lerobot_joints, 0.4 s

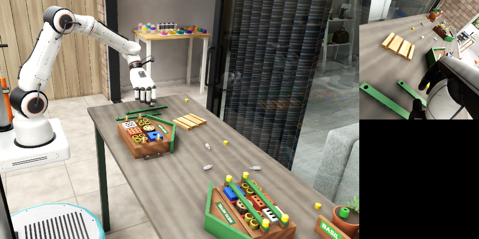R joints -20 23 98 -64 88 97, 607 57 51, 1 -1 -100, 8 -100 1, 13, tips 24 42 154, 25 91 157, 9 62 105, -14 57 94, -30 56 84. Torso joints 453. Base. Camera 47 -1358 720, 42 79 -44, 89 -45 4
{"j1.pos": -20.5, "j2.pos": 23.3, "j3.pos": 98.4, "j4.pos": -63.7, "j5.pos": 87.8, "j6.pos": 96.5, "grip.pos": 9, "thumb_x.pos": 24.2, "thumb_y.pos": 42.1, "thumb_z.pos": 154.3, "index_x.pos": 24.9, "index_y.pos": 90.6, "index_z.pos": 156.8, "middle_x.pos": 8.9, "middle_y.pos": 61.9, "middle_z.pos": 105.2, "ring_x.pos": -14.1, "ring_y.pos": 57.1, "ring_z.pos": 93.8, "little_x.pos": -30.0, "little_y.pos": 55.8, "little_z.pos": 84.4, "t1.pos": 453.1, "forward.pos": 0.0, "left.pos": 0.0, "turn_left.pos": 0.0}

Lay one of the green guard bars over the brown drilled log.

{"j1.pos": -23.0, "j2.pos": 30.0, "j3.pos": 92.3, "j4.pos": -62.2, "j5.pos": 90.3, "j6.pos": 99.0, "grip.pos": 9, "thumb_x.pos": 24.2, "thumb_y.pos": 41.8, "thumb_z.pos": 154.5, "index_x.pos": 24.8, "index_y.pos": 90.7, "index_z.pos": 157.0, "middle_x.pos": 8.8, "middle_y.pos": 62.1, "middle_z.pos": 105.7, "ring_x.pos": -14.0, "ring_y.pos": 57.2, "ring_z.pos": 94.0, "little_x.pos": -29.6, "little_y.pos": 55.9, "little_z.pos": 84.6, "t1.pos": 453.1, "forward.pos": 0.0, "left.pos": -0.1, "turn_left.pos": 0.0}
